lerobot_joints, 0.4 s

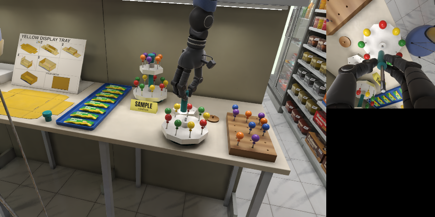R joints -11 121 -53 126 -15 -3 -10, 324 -673 147, 10 5 -99, -51 86 0, 13, tips 0 -18 176, 15 17 178, -15 17 178. Torso joints 881. Base. Camera -384 -432 464, 87 -19 -46, -19 -98 5
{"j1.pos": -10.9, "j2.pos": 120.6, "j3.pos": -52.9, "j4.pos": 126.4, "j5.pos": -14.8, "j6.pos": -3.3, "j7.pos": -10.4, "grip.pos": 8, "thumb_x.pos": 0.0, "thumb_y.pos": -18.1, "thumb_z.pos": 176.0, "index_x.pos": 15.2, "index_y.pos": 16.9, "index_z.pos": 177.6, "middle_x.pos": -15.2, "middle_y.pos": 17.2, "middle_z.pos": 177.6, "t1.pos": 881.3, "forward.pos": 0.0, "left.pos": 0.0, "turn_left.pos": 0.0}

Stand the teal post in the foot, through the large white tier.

{"j1.pos": -11.2, "j2.pos": 120.1, "j3.pos": -53.6, "j4.pos": 126.0, "j5.pos": -14.6, "j6.pos": -3.3, "j7.pos": -11.0, "grip.pos": 0, "thumb_x.pos": 0.0, "thumb_y.pos": -6.1, "thumb_z.pos": 171.0, "index_x.pos": 15.2, "index_y.pos": 6.9, "index_z.pos": 173.6, "middle_x.pos": -15.2, "middle_y.pos": 6.7, "middle_z.pos": 173.6, "t1.pos": 881.3, "forward.pos": 0.1, "left.pos": 0.0, "turn_left.pos": 0.0}
